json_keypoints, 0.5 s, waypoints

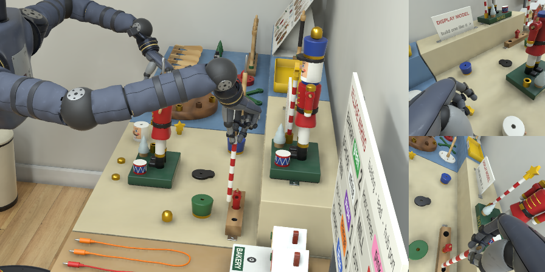R 704 -233 253, 0 0 -100, 53 84 0, 3, tips 15 39 124, 24 56 126, 6 56 125, -10 41 57, -22 41 52. L 454 308 141, -14 -42 -90, -95 33 -1, 46, tips 15 -5 124, 15 -88 125, 6 -43 74, -10 -40 66, -22 -39 59. Base. Camera 668 -1728 953, -2 90 -42, 100 5 5
{"right": {"points": [703.6, -233.5, 372.9, 697.5, -243.1, 252.9, 709.6, -223.9, 252.9], "thumb": [15.2, 38.6, 124.2], "index": [23.6, 56.3, 125.7], "middle": [5.8, 56.3, 125.0], "ring": [-9.6, 41.0, 57.2], "little": [-21.6, 40.6, 51.6]}, "left": {"points": [470.6, 357.4, 249.0, 422.8, 318.3, 140.9, 485.2, 296.7, 141.3], "thumb": [14.8, -4.7, 124.3], "index": [15.1, -88.4, 125.3], "middle": [6.5, -43.1, 74.0], "ring": [-9.8, -40.3, 66.0], "little": [-21.6, -38.9, 59.4]}, "base": [0.0, 0.0, 0.000]}

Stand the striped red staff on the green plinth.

{"right": {"points": [618.6, -167.3, 424.0, 613.0, -175.6, 304.0, 623.7, -158.7, 304.0], "thumb": [16.3, 51.8, 119.2], "index": [22.6, 48.3, 122.7], "middle": [6.0, 49.3, 121.9], "ring": [-10.6, 43.4, 55.5], "little": [-21.5, 41.6, 50.6]}, "left": {"points": [469.6, 355.9, 249.7, 421.7, 317.4, 141.5, 484.4, 296.4, 141.4], "thumb": [14.8, -4.3, 124.3], "index": [15.2, -88.5, 125.3], "middle": [6.5, -43.1, 74.1], "ring": [-9.9, -40.6, 65.2], "little": [-21.0, -39.7, 58.6]}, "base": [-0.5, 0.0, -0.001]}
